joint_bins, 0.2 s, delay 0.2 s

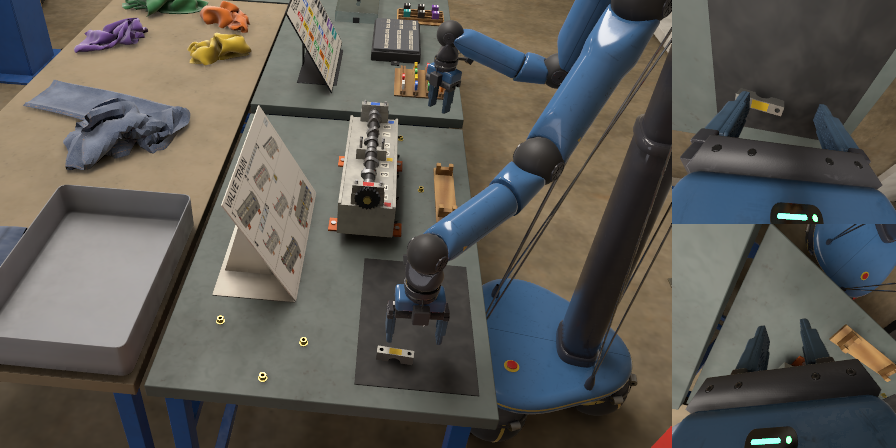R joints 0 3 105 0 -108 -55, 449 -214 129, 0 0 -100, -82 58 0, 44. L joints 54 32 50 0 -83 48, 392 649 58, 0 0 -100, -98 -21 0, 91. Torso joints 806. Base. Camera 374 1550 1057, 16 -76 -63, -97 -24 4

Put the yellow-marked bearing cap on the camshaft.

130 128 127 129 128 127 121 127 126 132 128 126 129 246 128 127 141 124
